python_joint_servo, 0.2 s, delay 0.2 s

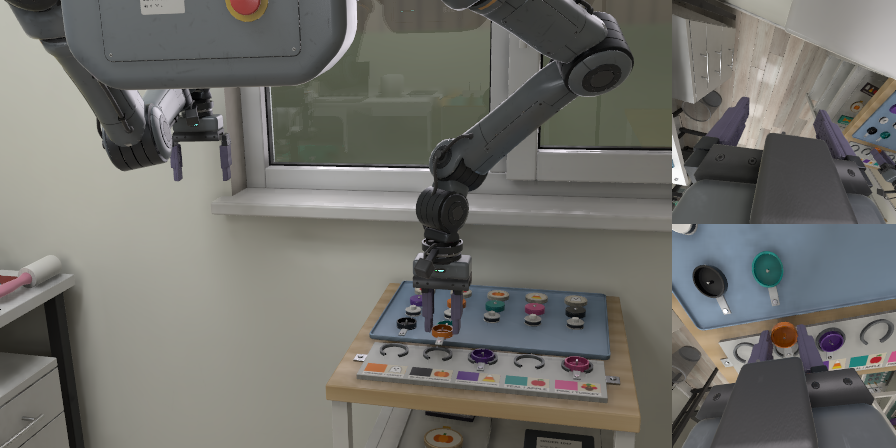R joints 54 49 -106 98 -48 -28 141, 325 -268 49, 0 0 -100, -16 -99 0, 37. L joints 34 -5 11 73 -32 -109 25, 599 229 264, 0 0 -100, 0 -100 0, 94. Torso joints 699. Base. Camera -943 -260 586, 95 13 -27, 12 -99 -4
right.servo_j([0.943, 0.848, -1.858, 1.704, -0.831, -0.495, 2.457])
right.gripper.move(0.037)
left.servo_j([0.592, -0.088, 0.184, 1.279, -0.564, -1.903, 0.434])
left.gripper.move(0.094)
torso.move(0.699)
base.move(0.000, 0.000, 0.000)

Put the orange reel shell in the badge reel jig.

right.servo_j([0.914, 0.694, -1.863, 1.734, -0.897, -0.597, 2.636])
right.gripper.move(0.031)
